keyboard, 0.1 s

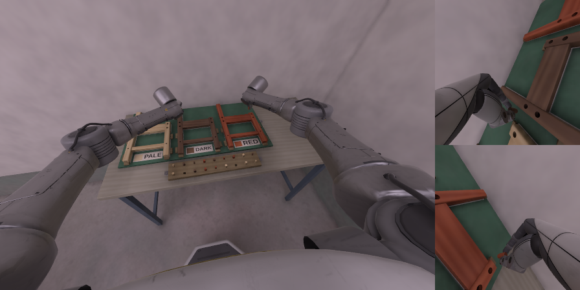R 209 563 805, 29 95 11, -35 0 93, 0, tips 17 39 135, 18 61 136, 7 48 68, -11 46 60. L -256 561 697, -31 95 8, -27 0 -96, 0, tips 17 -39 135, 17 -62 135, 7 -49 68, -11 -47 60. Base. Camera 638, 0 77 64, 100 0 0

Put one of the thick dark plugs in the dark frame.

R> s1 x1 L> a1 x1
